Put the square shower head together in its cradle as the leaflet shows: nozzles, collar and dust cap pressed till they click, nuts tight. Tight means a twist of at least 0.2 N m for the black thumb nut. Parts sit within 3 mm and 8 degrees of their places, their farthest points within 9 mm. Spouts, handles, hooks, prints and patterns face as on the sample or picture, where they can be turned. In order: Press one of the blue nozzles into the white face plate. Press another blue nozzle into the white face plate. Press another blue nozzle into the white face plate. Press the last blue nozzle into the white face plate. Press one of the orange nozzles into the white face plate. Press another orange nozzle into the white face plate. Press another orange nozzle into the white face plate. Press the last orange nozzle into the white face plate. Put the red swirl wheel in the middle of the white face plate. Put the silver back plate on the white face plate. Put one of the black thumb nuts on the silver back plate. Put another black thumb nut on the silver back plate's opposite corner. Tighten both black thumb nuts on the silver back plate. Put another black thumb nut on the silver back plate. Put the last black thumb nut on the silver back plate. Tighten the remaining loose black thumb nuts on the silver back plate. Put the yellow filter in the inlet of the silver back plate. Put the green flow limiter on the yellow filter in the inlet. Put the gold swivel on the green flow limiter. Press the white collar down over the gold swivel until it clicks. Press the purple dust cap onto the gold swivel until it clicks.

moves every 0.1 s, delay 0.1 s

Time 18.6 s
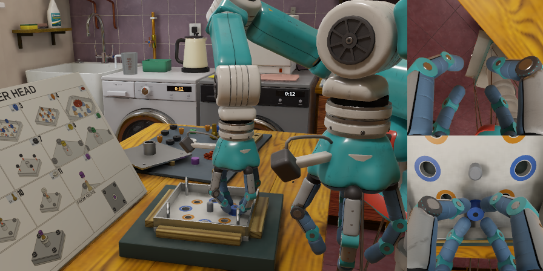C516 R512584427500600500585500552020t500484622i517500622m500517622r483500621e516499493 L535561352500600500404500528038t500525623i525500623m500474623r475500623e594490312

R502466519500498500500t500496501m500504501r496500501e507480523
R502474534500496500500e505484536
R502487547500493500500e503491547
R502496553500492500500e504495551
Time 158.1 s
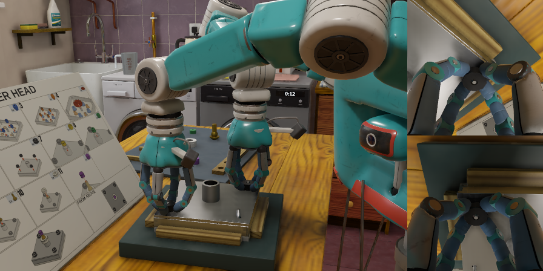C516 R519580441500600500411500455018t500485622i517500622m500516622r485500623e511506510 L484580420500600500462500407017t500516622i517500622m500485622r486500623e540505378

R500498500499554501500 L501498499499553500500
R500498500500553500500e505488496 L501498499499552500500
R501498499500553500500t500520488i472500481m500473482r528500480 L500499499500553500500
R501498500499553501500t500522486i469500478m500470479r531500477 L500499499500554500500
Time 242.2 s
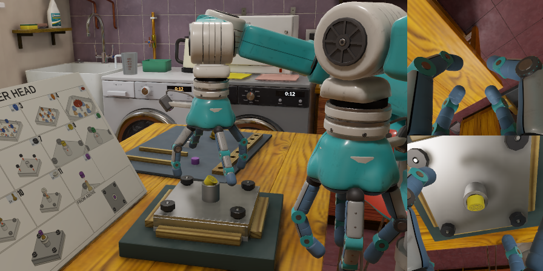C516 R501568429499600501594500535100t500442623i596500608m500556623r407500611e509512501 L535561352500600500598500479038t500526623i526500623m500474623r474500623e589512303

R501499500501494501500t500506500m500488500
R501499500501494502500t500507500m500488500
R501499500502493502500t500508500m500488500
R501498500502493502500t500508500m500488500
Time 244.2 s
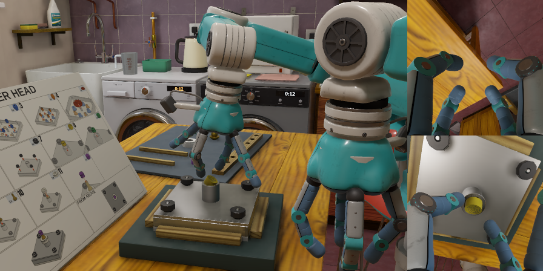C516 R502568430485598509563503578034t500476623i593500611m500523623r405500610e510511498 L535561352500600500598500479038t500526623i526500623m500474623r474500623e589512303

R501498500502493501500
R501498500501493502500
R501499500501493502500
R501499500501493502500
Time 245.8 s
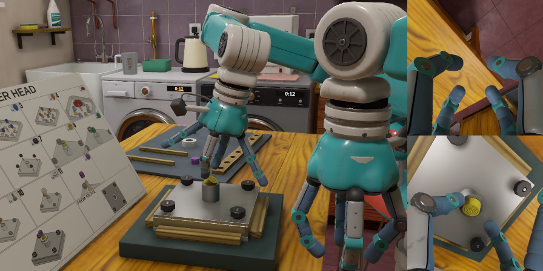C516 R502568429476597509536500593034t500476623i593500611m500524623r405500610e511509497 L535561352500600500598500479038t500526623i526500623m500474623r474500623e589512303

R501503501500498500500
R502507501500496500500t500505500m500496500
R502510501
R501509500t500505500m500495500
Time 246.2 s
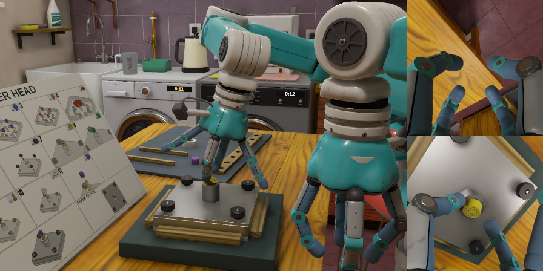C516 R502570430476597509532500595031t500478623i593500611m500522623r405500610e510510497 L535561352500600500598500479038t500526623i526500623m500474623r474500623e589512303

R501505500t500505500m500495500
Rt500505500m500495500
Rt500505500m500495500
Rm500495500
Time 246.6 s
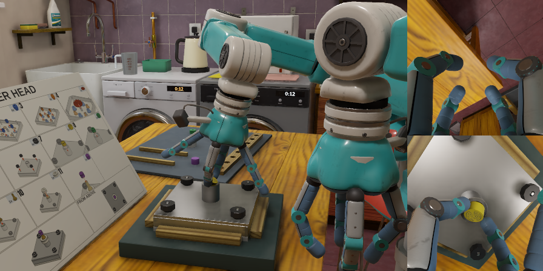C516 R502572430476597508532500595020t500484624i593500611m500517623r405500610e510512497 L535561352500600500598500479038t500526623i526500623m500474623r474500623e589512303

Rt500502499m500499499
Rt500505497i502500498m500493496r500500499
Rt500509495i499500500m500489494r502500502
Rt500510495i496500503m500486493r505500504
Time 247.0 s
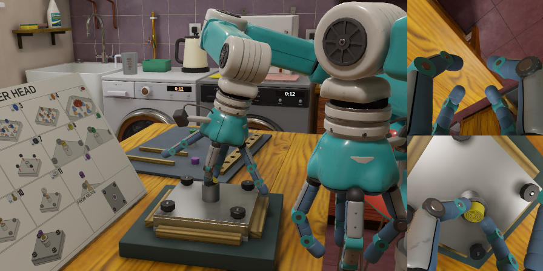C516 R502572430476597509532500595018t500485623i593500611m500516623r406500610e510512497 L535561352500600500598500479038t500526623i526500623m500474623r474500623e589512303

R500499500499500498500i495500504r506500504
R500499500498500495500i496500503r506500504
R500498500497500491500r506500504
R499498500496500488500i498500501r506500504
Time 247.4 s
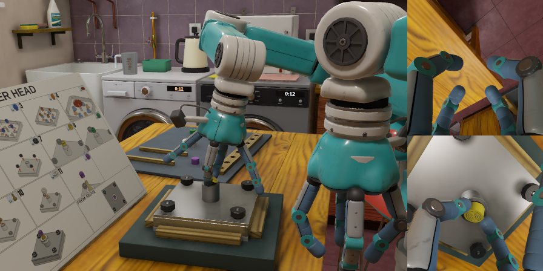C516 R502572430481598507533500595018t500485623i587500616m500516623r413500615e510513498 L535561352500600500598500479038t500526623i526500623m500474623r474500623e589512303

R499498501495500487500
R499498501494500486500i498500501r506500503
R499498501494499485500i497500502
R499499501495499485500i496500502r504500502
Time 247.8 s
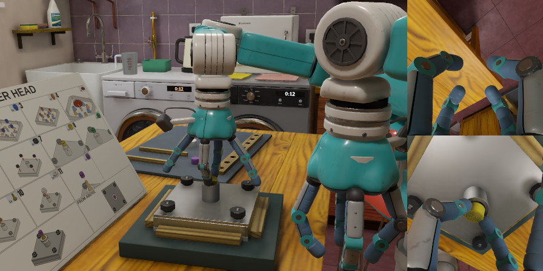C516 R502572430501600499533500594016t500486623i584500618m500515623r419500619e508517502 L535561352500600500598500479038t500526623i526500623m500474623r474500623e589512303

R499499501495500486500r504500502
R499499501495500487500
R500499501497500490500i497500501r503500501
R501499501498500493500i496500502
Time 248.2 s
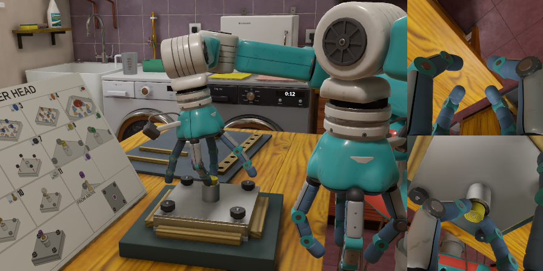C516 R501572430521597492532500595016t500486623i580500620m500515623r423500621e507522505 L535561352500600500598500479038t500526623i526500623m500474623r474500623e590512303

R501499500
hold
R502499500500500500500
hold
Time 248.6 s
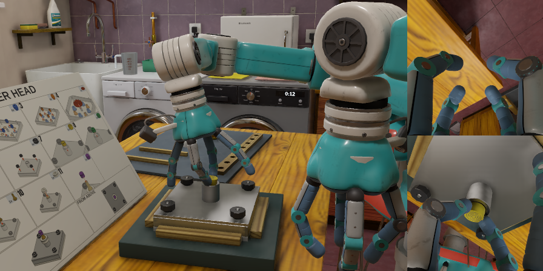C516 R501572430526596491532500595016t500486623i577500622m500515623r425500622e507524505 L535561352500600500598500479038t500526623i526500623m500474623r474500623e590512303

hold
R501499500499500498500
R501499500499500496500
R501500501499500495500
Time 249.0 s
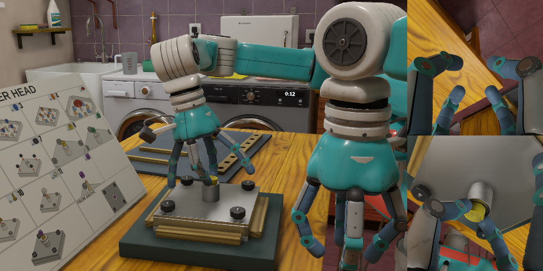C516 R501572430528596490532500595016t500486623i576500622m500515623r425500622e506524505 L535561352500600500598500479038t500526623i526500623m500474623r474500623e589512303

R501500500499500496500t500507497i499500500m500491496
R501500500499500498500t500502499m500497499
Rt500499500i501500500m500501500
Rt500498500i501500500m500502500
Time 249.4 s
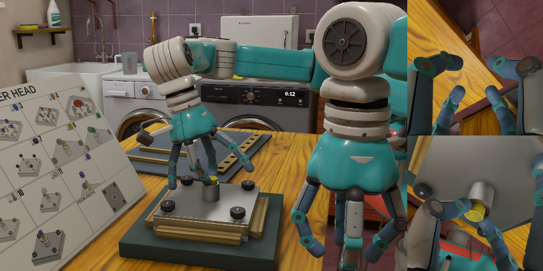C516 R501572430532594489533500595017t500485623i575500622m500515622r425500622e506526505 L535561352500600500598500479038t500526623i526500623m500474623r474500623e589512303

Rt500497499m500504500
R501499501500500500500t500496499m500505500
Rt500493500i509500495m500510501r490500495
Ri514500491m500511501r486500492
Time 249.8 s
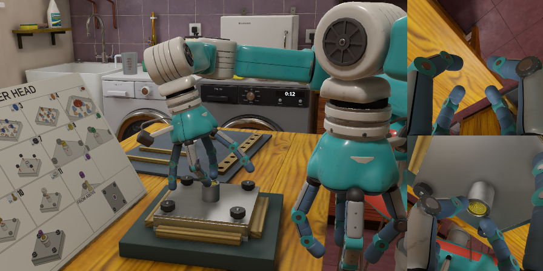C516 R501573430532594489532500595024t500481623i577500622m500518622r425500622e506526505 L535561352500600500598500479038t500526623i526500623m500474623r474500623e589512303

Ri514500491m500506501r488500493
Ri510500493m500501501r489500493
Ri508500494r492500494
Rr493500495
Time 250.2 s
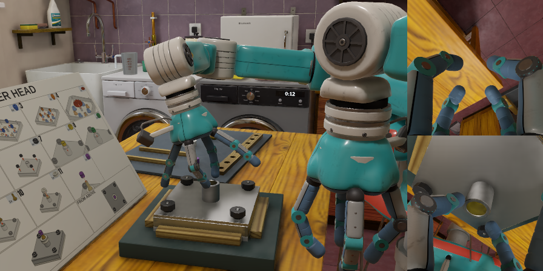C516 R501573430532594489532500595036t500476623i592500612m500526623r409500613e506526505 L535561352500600500598500479038t500526623i526500623m500474623r474500623e589512303

Rm500499500
Rr497500497
R501498500i501500499
R501495500501500503500r498500498
R502491500502500506500r498500498
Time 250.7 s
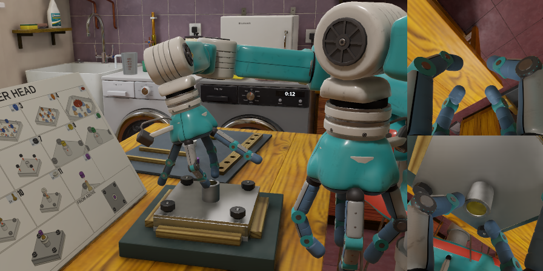C516 R501572430532594489533500595035t500476623i596500609m500525623r406500611e506526505 L535561352500600500598500479038t500526623i526500623m500474623r474500623e589512303

R503488500503500510500r498500498
R503486499505500514500
R503487499506500516500
R503490499505500515500r498500498
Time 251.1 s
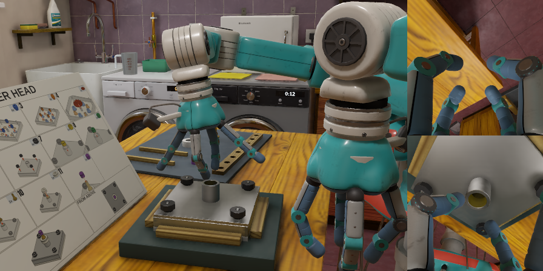C516 R501568430515599495532500595035t500476623i595500610m500525623r407500612e507520504 L535561352500600500598500479038t500526623i526500623m500474623r474500623e589512303

R502493500504500512500
R501495500503500508500r498500498
R501497500501500504500r498500498
Rr498500498
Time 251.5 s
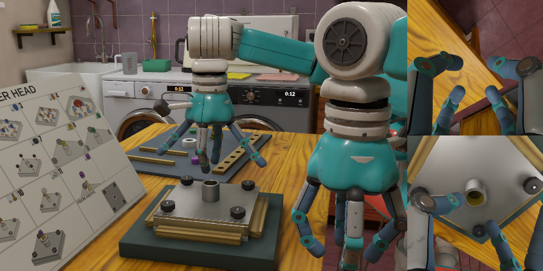C516 R501566430500600500532500595035t500476623i595500610m500525623r409500613e509514502 L535561352500600500598500479038t500526623i526500623m500474623r474500623e589512303

hold
hold
Rr493500494
Rt500493502i498500501m500507502r496500496
Rt500477505i491500507m500522504r504500503
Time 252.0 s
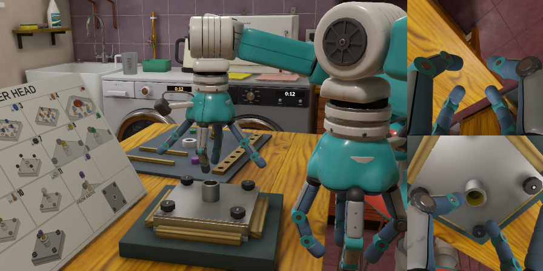C516 R501566430500600500532500595036t500476623i595500610m500525624r408500612e509514502 L535561352500600500598500479038t500526623i526500623m500474623r474500623e589512303

Rt500462502i483500510m500538502r515500509
Rt500462498i482500510m500541498r518500510
Rt500472495r514500507
hold
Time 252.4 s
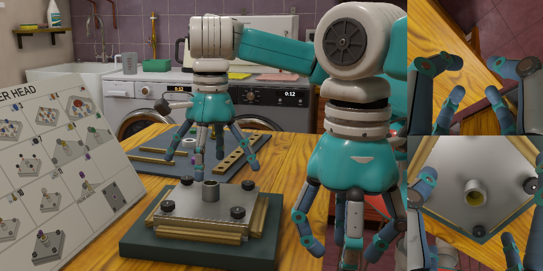C516 R501566430500600500532500595113t500437626i577500621m500563626r422500621e509514502 L535561352500600500598500479038t500526623i526500623m500474623r474500623e589512303

hold
hold
R501499510t500505500i495500500m500497499r505500500
R500499521t500513500i487500500m500489499r513500500
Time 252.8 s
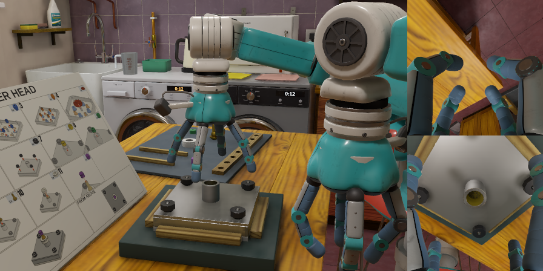C516 R501566430500600500532500595126t500427623i573500623m500572624r427500623e509514502 L535561352500600500598500479038t500526623i526500623m500474623r474500623e589512303

R498500535500499500500i488500500
R498501543t500510500i489500500m500490500r511500500
R498501548t500506500i489500500m500489500r511500500e505499546
R498501549501499500500t500505500i489500500m500488500r512500500e508499546
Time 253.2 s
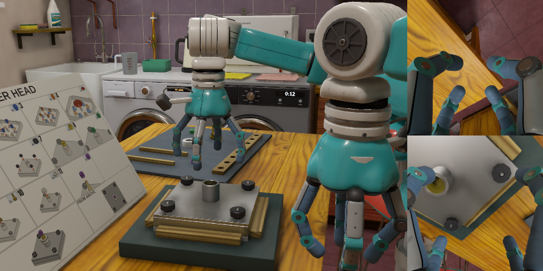C516 R500566445500600499532501595105t500441623i559500623m500559623r441500623e509514516 L535561352500600500598500479038t500526623i526500623m500474623r474500623e589512303

R498500549t500505500i489500500m500489500r511500500e511499544
R497501549t500505500i489500500m500489500r511500500
R497501549500499500500t500507500i488500500m500488500r512500500
R498501549t500508500i488500500m500488500r512500500
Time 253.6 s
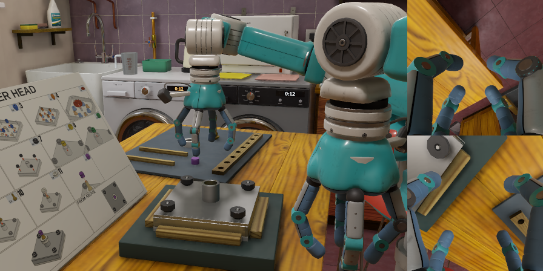C516 R499567467500600500531500595085t500448623i546500623m500546623r454500623e513514536 L535562352500600500598500479038t500526623i526500623m500474623r474500623e589512303

R498500549t500509500i488500500m500488500r512500500
R498501549500499500500t500509500i488500500m500488500r512500500
R497501549t500511500i487500500m500487500r513500500
R497501548501499500500t500512500i494500500m500494500r506500500
